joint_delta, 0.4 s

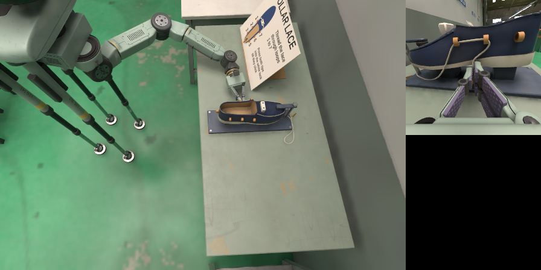R joints -60 87 106 73 -8 52 112, 885 33 56, 43 -90 -9, -90 -43 -9, 2. Torso joints 610. Base. Camera 809 -526 1024, -7 35 -93, 98 21 0

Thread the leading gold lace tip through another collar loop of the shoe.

R502498501497501501501498 B500500500
